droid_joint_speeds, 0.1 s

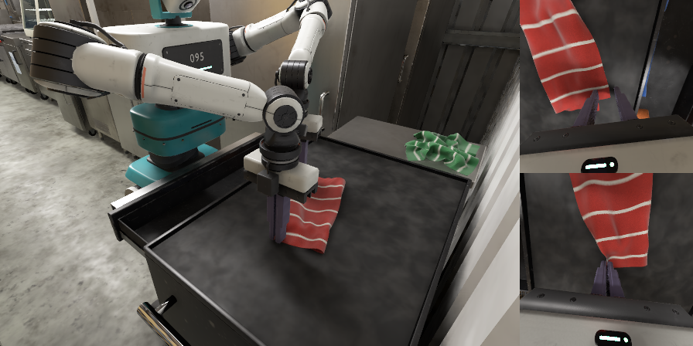R joints 108 28 -119 78 -70 74 -46, 547 -180 974, 1 0 -100, 100 0 1, 3. L joints 115 10 -120 93 -66 66 -5, 450 25 974, 3 1 -100, -97 -24 -3, 38. Torso joints 401. Base. Camera 780 -538 1382, -52 67 -53, 79 61 0

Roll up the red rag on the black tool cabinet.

[0.00, 0.00, 0.00, 0.00, 0.00, 0.00, 0.00, 0.96, -0.01, -0.01, 0.00, -0.02, 0.01, 0.01, -0.01, 0.70, 0.000, 0.000, 0.000, 0.00]
